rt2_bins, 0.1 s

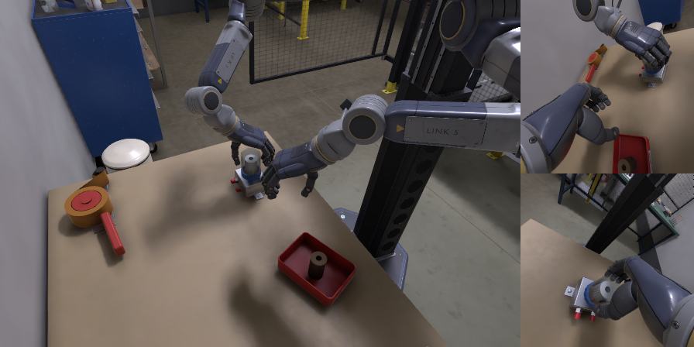R 438 -17 883, 0 0 -100, -100 10 0, 60, tips 16 9 124, 21 84 125, 4 84 125, -12 85 122, -28 87 109. L 420 209 974, 0 -1 -100, -83 56 0, 47, tips 15 -16 124, 21 -78 125, 4 -78 125, -12 -79 122, -28 -81 109. Base. Camera 648 656 1471, -25 -70 -67, -94 33 1

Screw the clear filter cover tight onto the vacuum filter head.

0 128 128 128 128 128 169 94 128 128 128 128 128 128 128 128 128 128 128 128 128 128 128 128 128 128 128 128 128 130 128 128 128 128 128 128 128 128 128 128 128 128 128 128 128 128 128 128
